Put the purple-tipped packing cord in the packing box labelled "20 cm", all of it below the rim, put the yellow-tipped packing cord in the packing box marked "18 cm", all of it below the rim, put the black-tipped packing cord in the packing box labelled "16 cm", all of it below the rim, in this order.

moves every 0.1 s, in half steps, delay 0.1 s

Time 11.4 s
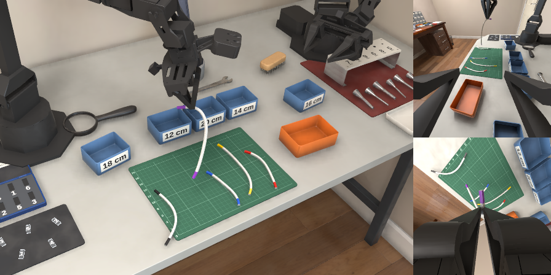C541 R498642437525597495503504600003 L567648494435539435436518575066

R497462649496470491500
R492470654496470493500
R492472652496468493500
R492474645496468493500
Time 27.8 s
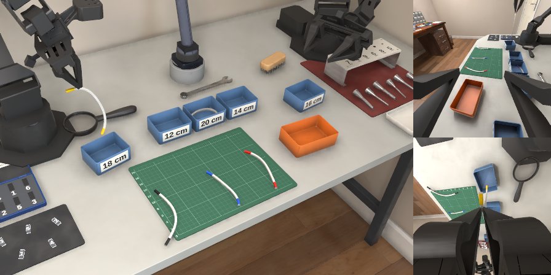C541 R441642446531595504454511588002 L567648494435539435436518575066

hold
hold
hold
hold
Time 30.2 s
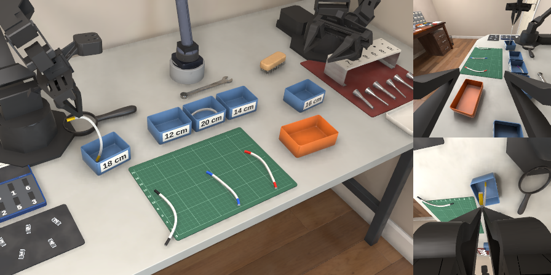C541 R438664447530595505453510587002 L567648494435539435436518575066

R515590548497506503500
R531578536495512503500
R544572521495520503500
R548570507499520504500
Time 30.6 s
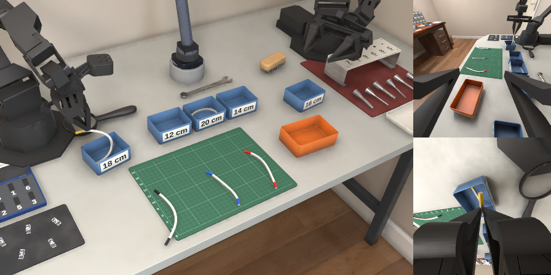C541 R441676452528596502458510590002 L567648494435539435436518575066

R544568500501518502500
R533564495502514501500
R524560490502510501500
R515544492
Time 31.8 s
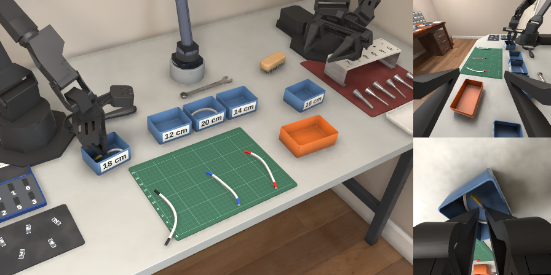C541 R449690451527596499470509595012 L567648494435539435436518575066

hold
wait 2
R499460498
R499424496
R508396488499506496500
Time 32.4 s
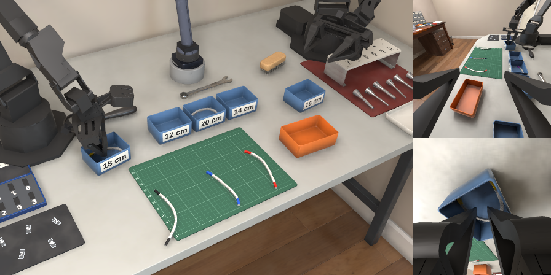C541 R448690452526596500469508595015 L567648494435539435436518575066

R518394480498512493503
R531420471499524489500
R544448463498536487506
R554470455498544485500
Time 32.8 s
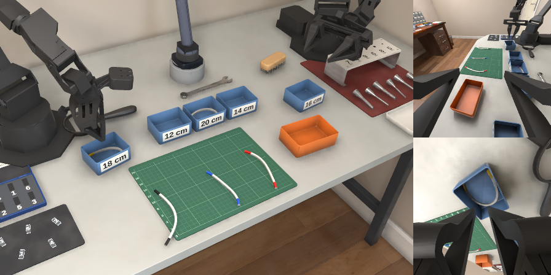C541 R449677450526597500474507596018 L567648494435539435436518575066

R562486451498546487500
R566494452499546487500
R568496453499546487505
R568496451499546487500
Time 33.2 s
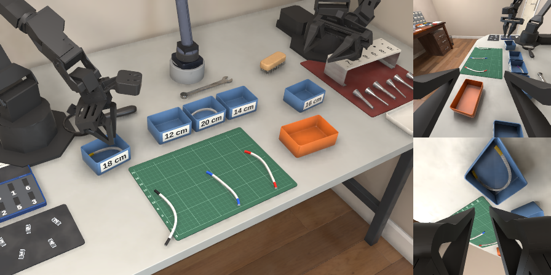C541 R457675444531595492500508600021 L567648494435539435436518575066

R568496451499544487500
R570496451499544487500
R571496454499544487505
R573496454498544487500
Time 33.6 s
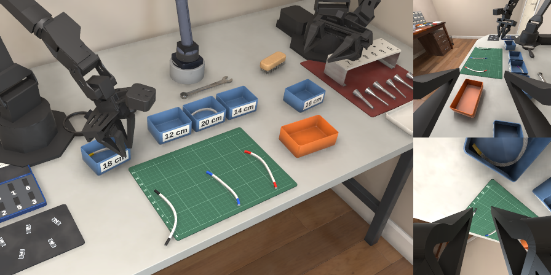C541 R466675436533593485527506596026 L567648494435539435436518575066

R573496454498544487503
R571498454498544487500
R569506455499542487500
R560528463499530489500
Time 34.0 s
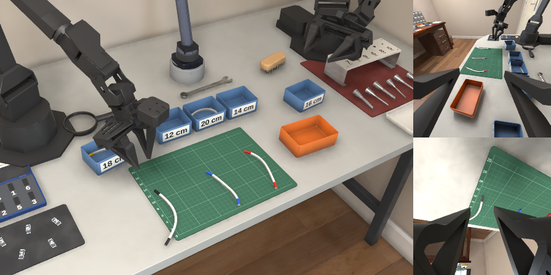C541 R475676430533592476552504586034 L567648494435539435436518575066

R551548473
R538544484499502496500
hold
hold
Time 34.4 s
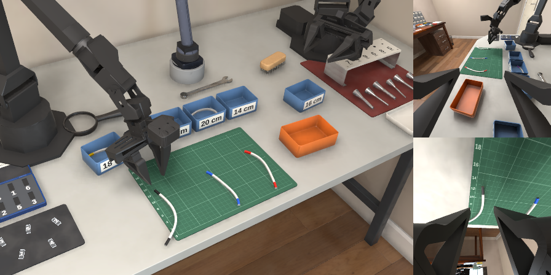C541 R482683425532591473562502578034 L567648494435539435436518575066

hold
R517518492
R519540491
R519552491499500496500
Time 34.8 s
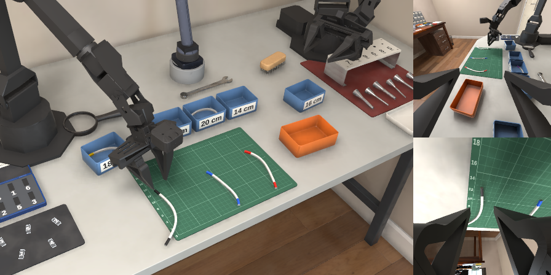C541 R483686425532591473562502579034 L567648494435539435436518575066

R514548496499498496500
R507532498
R502518499
hold
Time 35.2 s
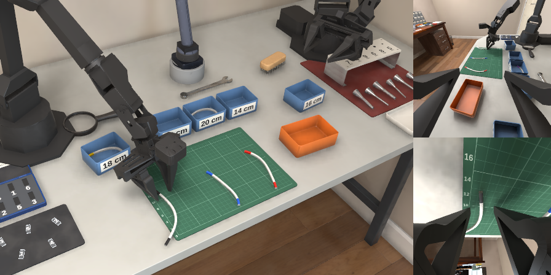C541 R486692424534590473561501579034 L567648494435539435436518575066

hold
R499504498500500500466
hold
hold
hold
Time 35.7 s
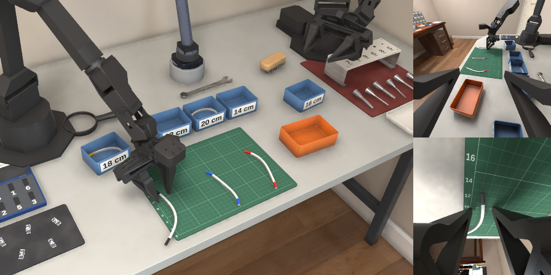C541 R485693423533590472562501578025 L567648494435539435436518575066

R509502511
hold
hold
hold
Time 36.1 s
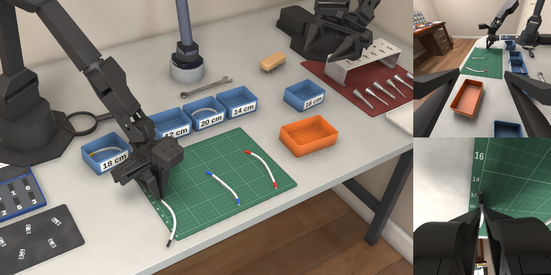C541 R484693422533590472562502578003 L567648494435539435436518575066

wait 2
R514470502 L531488492496492501500
R516438488501496496500 L564488487496482501500
R521404462499490496500 L590488482496474501500
R525374434497486489500 L601486483498472501500
R525358418496482486500 L602482483496470501500
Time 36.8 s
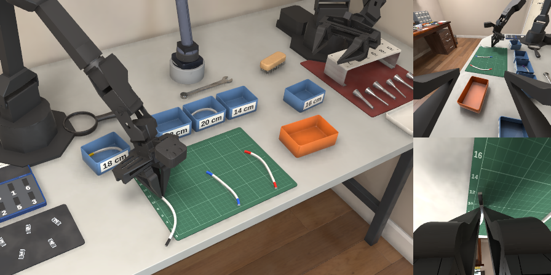C541 R485690422531591475559502580003 L574648492440539431431518570066

R523354413496480486500 L602480485496470501500
R519352424494480486500 L602478485496470499500
R518352443494480486500 L599478487496472499500
R523356477494478484500 L576476488494478498500
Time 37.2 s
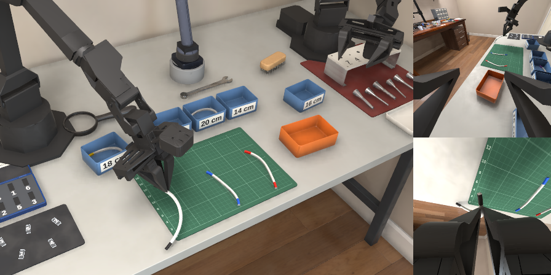C541 R487673410536591478549501587003 L590648490451540423421517559066

R531364509494478486500
R542378541494476486500
R556394566492474485500
R572414589492472485500
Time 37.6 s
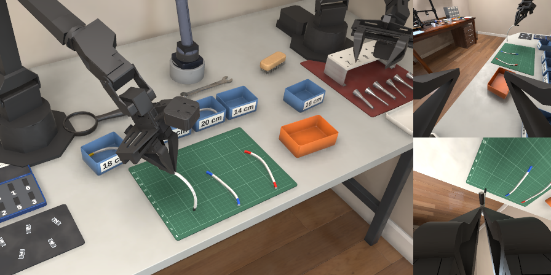C541 R491658409541589483538500592003 L598648489458540419416517552066

R584430607492472485500
R589444617492474485500
R591454619494474486500
R593464620493474488500
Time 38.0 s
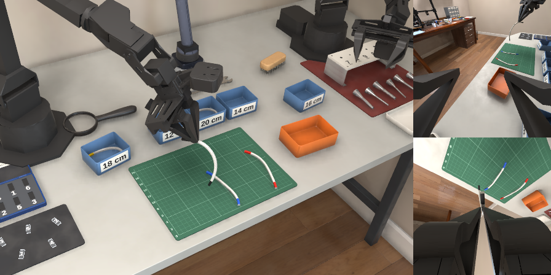C541 R502651424547588487525501597003 L598648489458540419416517552066

R595476620493472488500
R596484623494472490500
R595486625494472490500
R595486625496474491500
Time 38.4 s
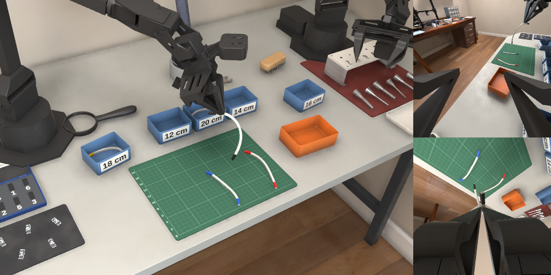C541 R515648442552585492511502599003 L598648489458540419416517552066

R595486627496474491500
R595484627496474491500
R593482626496472491500
R592484628496472491500
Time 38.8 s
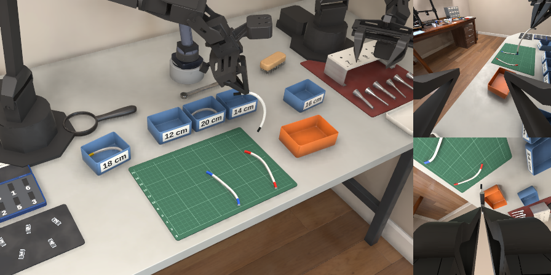C541 R529648461555584498497504600003 L599648489458540419416517552066

R591484628496472491500
R590486630496474491500
R588486629496474491500
R588488629498474493500
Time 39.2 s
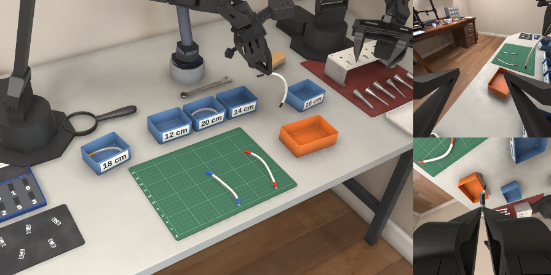C541 R543648480557582505483506598003 L599648489458540419416517552066

R587488625498474493500
R580488614498474493500
R570486603498474491500
R556484587498472491500
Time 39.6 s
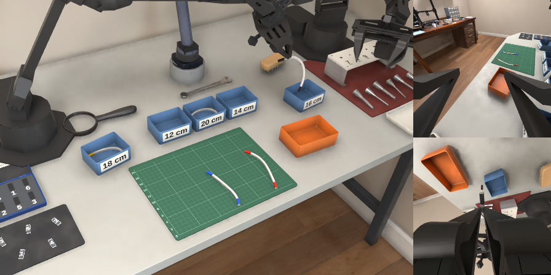C541 R556649499558581511470508595003 L599648489458540419416517552066

R543482568498474491500
R527482545
R514482525500490494500
hold
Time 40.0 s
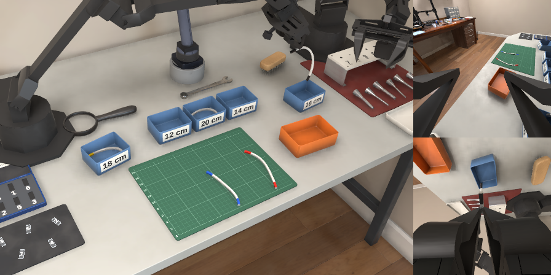C541 R564649510558580518458511590003 L599648489458540419416517552066

hold
R502478507
hold
hold
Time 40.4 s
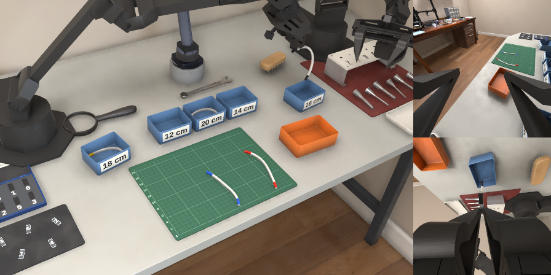C541 R564649511558579518456511589003 L599648489458540419416517552066

hold
hold
hold
hold
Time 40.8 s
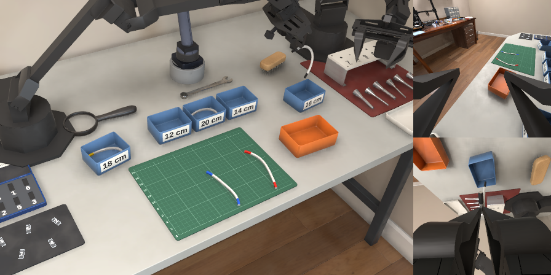C541 R564649512558579518456511589003 L599648489458540419416517552066

hold
hold
hold
hold
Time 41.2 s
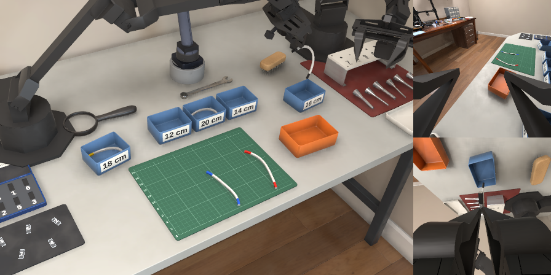C541 R564649512558579518456511589003 L599648489458540419416517552066

hold
hold
hold
hold
